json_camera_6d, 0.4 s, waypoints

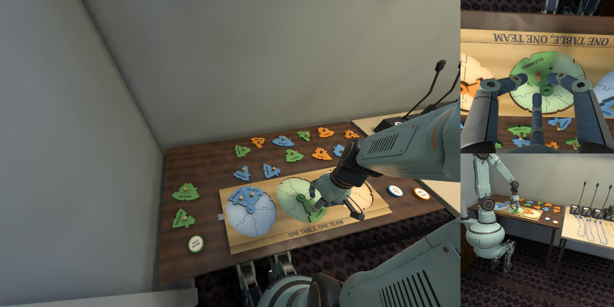R 310 172 544, 0 65 76, -96 -20 18, 37, tips 0 -27 146, 23 13 147, -23 13 147. Base. Head -13 50. Camera 1367, 0 -65 -76
{"arm": {"position": [0.310, 0.172, 0.544], "rotation": [-0.268, 0.732, -0.627, -0.964, -0.201, 0.176], "gripper": 0.037, "thumb": [0.000, -0.027, 0.146], "index": [0.023, 0.013, 0.147], "middle": [-0.023, 0.013, 0.147]}, "base": [0.000, 0.000, 0.000], "head": [-0.222, 0.865]}

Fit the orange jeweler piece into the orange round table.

{"arm": {"position": [0.375, 0.074, 0.623], "rotation": [-0.478, 0.668, -0.570, -0.878, -0.363, 0.310], "gripper": 0.038, "thumb": [0.000, -0.027, 0.146], "index": [0.024, 0.013, 0.147], "middle": [-0.024, 0.013, 0.147]}, "base": [0.000, 0.000, 0.000], "head": [-0.222, 0.865]}
